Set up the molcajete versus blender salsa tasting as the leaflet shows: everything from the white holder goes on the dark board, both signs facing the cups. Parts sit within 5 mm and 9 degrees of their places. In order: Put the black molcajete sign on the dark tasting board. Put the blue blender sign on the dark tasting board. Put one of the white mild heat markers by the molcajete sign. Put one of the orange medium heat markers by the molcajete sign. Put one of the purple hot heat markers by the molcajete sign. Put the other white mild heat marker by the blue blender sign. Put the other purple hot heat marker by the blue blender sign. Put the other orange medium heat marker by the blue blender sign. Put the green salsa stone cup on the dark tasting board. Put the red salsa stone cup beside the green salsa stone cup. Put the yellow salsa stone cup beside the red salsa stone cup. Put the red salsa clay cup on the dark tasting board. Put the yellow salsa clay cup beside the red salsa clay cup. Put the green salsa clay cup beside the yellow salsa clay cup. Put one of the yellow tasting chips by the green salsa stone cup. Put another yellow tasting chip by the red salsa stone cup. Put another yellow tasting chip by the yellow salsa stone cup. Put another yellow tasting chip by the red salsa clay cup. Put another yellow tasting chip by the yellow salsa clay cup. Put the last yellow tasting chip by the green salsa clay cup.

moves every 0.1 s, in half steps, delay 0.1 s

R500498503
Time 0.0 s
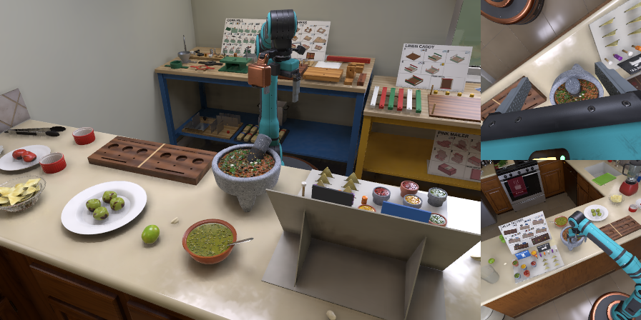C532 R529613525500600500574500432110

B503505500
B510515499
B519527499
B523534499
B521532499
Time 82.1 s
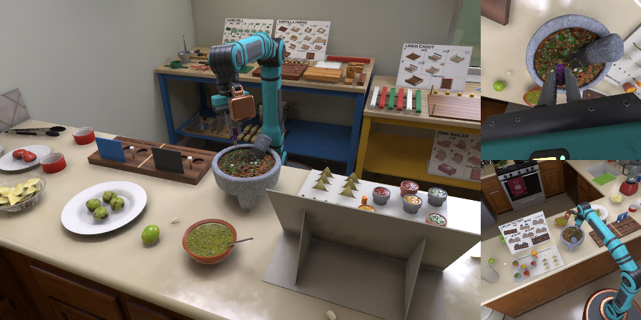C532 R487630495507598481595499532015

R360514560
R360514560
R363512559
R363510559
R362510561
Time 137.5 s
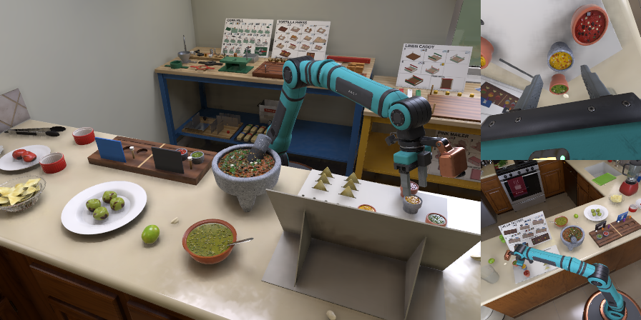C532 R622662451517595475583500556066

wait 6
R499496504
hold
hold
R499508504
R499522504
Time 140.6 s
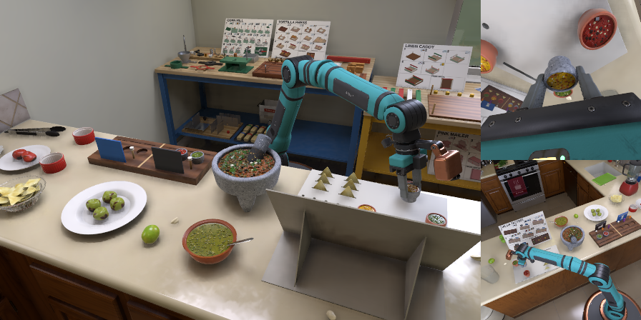C532 R617661451517595475583500555051

R372432518500504500500
R365444520500504500500
R363452523500504500500
R360456526499504502500
R359458527499506502500
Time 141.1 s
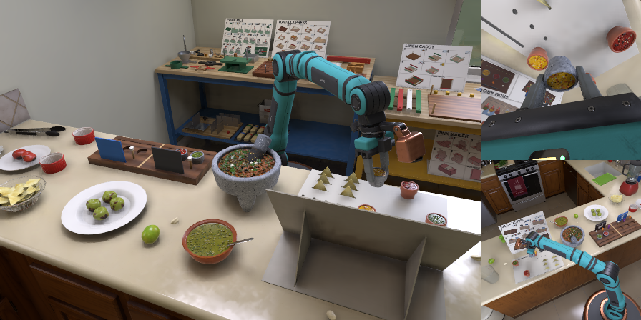C532 R591649454517595474585499553051

R358462531
R358464531500506500500
R358468534
R358470537500506500500
R360472541
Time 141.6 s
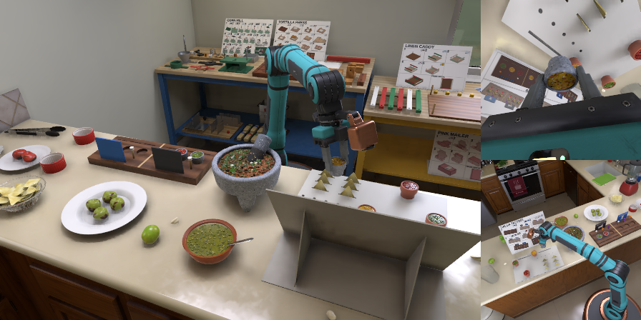C532 R562642460516595474586499550051

R360472544500506503500
R361474547500506503500
R361478550500506503500
R361478553500506500500
R363480554500506500500
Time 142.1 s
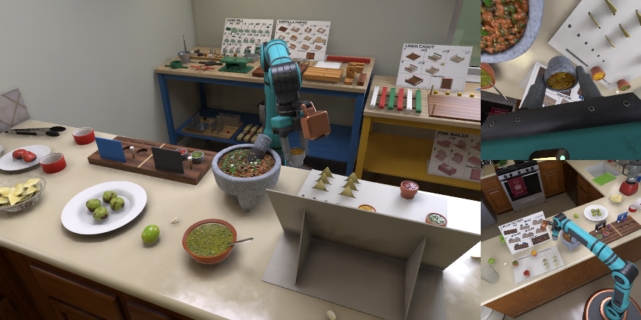C532 R533637469515595473588500547051

R363482557
R364486558500506503500
R366488562
R366490565500506503500
R366494568500506500500
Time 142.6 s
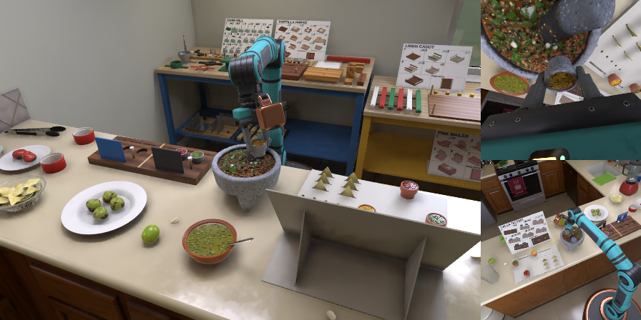C532 R506635480514595472590500544051

R367498570500506500500
R370502573500506500500
R373506576502506501500
R373510578502506501500
R373514578502506501500
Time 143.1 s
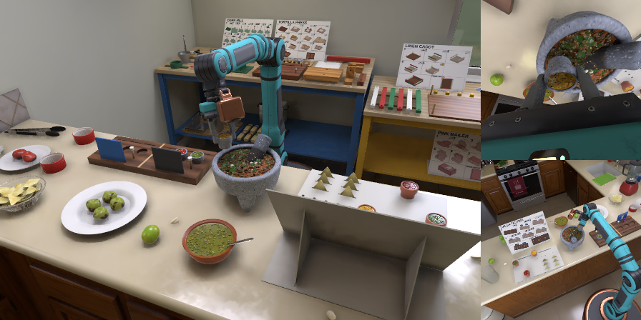C532 R479635494513595472592499540051

R375518580
R378524582500506503500
R381528585
R385532586500506503500
R387536587
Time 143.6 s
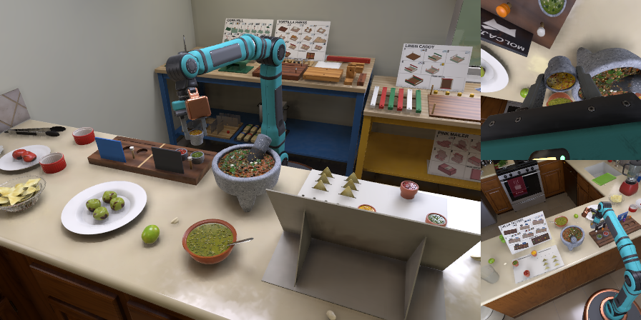C532 R454640510512595471593500537051

R388542589502504501500
R391546588502504501500
R394552588
R399560588500504500500
R406570583500504500500
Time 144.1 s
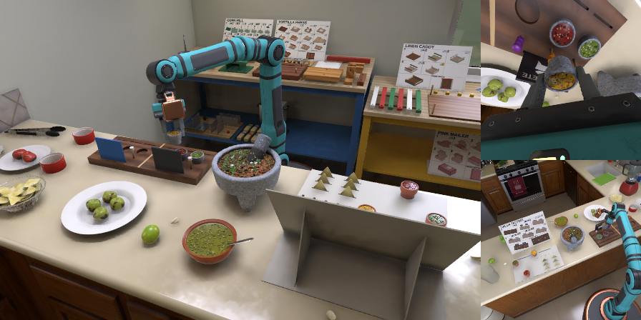C532 R431649527511595471594500535051

R425578570502504501500
R445580553
R468570531502502501500
R484554515
R496532505
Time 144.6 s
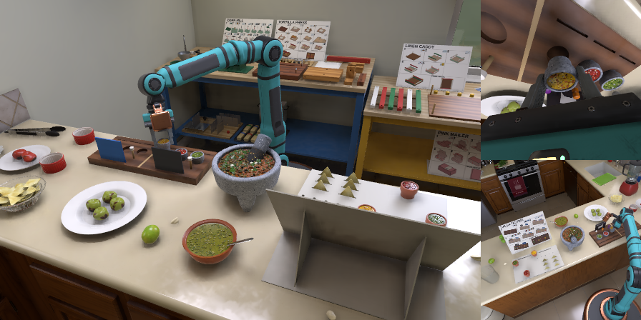C532 R418665539510595471595500533051

hold
hold
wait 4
R504498501
hold
hold
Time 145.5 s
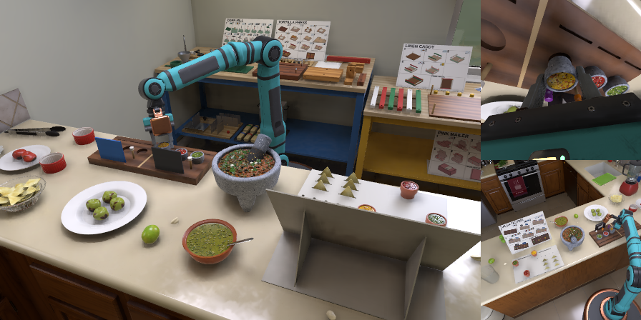C532 R418668539510595471595500532051

R503498500
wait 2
R502500501
R502502501
R502506501
R502510501
